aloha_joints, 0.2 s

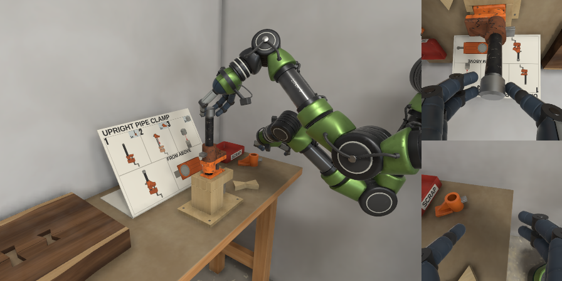R joints 7 9 123 -44 -89 152, 461 -454 145, -28 -72 -63, -95 31 7, 74, tips 0 -46 145, 12 45 147, -12 45 147. L joints -43 62 71 -41 -96 -92, 689 -240 339, 46 -40 -80, 65 76 -1, 36, tips 0 27 145, 12 -27 147, -12 -25 147. Torso joints 495. Base. Camera 611 558 528, 9 -94 -33, -100 -10 1
[-0.748, 1.079, 1.241, -0.723, -1.667, -1.606, 0.29, 0.000, 0.027, 0.145, 0.012, -0.027, 0.147, -0.012, -0.025, 0.147, 0.130, 0.161, 2.138, -0.767, -1.559, 2.658, 0.59, 0.000, -0.046, 0.145, 0.012, 0.045, 0.147, -0.012, 0.045, 0.147, 0.495, 0.000, 0.000, 0.000]

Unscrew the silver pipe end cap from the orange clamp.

[-0.616, 1.039, 1.330, -0.249, -1.477, -2.038, 0.30, 0.000, 0.028, 0.145, 0.012, -0.028, 0.147, -0.012, -0.025, 0.146, 0.131, 0.161, 2.138, -0.767, -1.558, 2.658, 0.59, 0.000, -0.046, 0.146, 0.012, 0.045, 0.147, -0.012, 0.045, 0.147, 0.495, 0.000, 0.000, 0.000]
